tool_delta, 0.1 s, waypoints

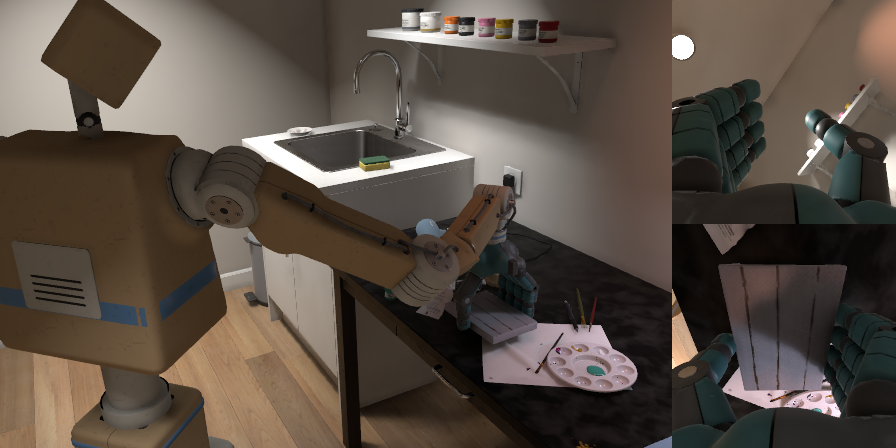R 319 719 1228, 3 100 1, 90 -3 43, 119, tips 0 -75 180, 43 70 184, 14 70 184, -14 70 184, -43 70 184. L -443 433 1586, 57 -82 -3, 79 56 -26, 55, tips 0 42 181, 43 -39 184, 14 -39 184, -14 -39 184, -43 -39 184. Camera 1525, -2 37 93, 100 5 0

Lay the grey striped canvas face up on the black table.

R490454501501501500486t500513502i500495500m500495500r500495500l500495500 L499500500499500500501t500500500i500500500m500500500r500500500l500500500
